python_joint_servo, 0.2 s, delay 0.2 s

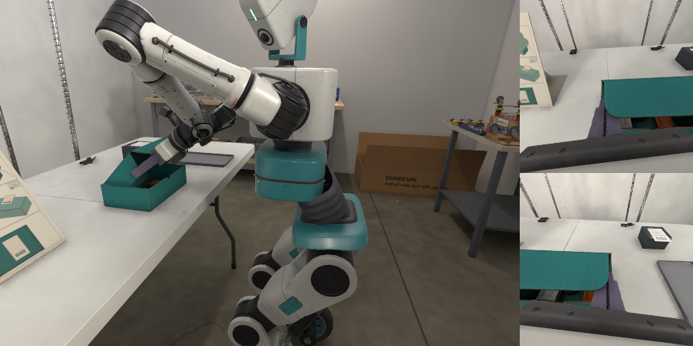R joints 83 34 -97 134 -154 98 105, 486 -109 861, 80 -3 -60, -9 -99 -7, 2. L joints 120 19 -132 134 -142 76 136, 489 105 861, 80 1 -60, 6 -100 7, 2. Torso joints 251. Base. Camera -34 842 1157, 19 -92 -33, -98 -21 2
right.servo_j([1.441, 0.599, -1.688, 2.339, -2.692, 1.706, 1.840])
right.gripper.move(0.002)
left.servo_j([2.098, 0.324, -2.309, 2.334, -2.471, 1.319, 2.381])
left.gripper.move(0.002)
torso.move(0.251)
base.move(0.000, 0.000, 0.000)

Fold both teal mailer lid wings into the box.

right.servo_j([1.442, 0.588, -1.762, 2.352, -2.780, 1.713, 1.896])
right.gripper.move(0.003)
left.servo_j([2.044, 0.310, -2.322, 2.349, -2.559, 1.393, 2.432])
left.gripper.move(0.012)
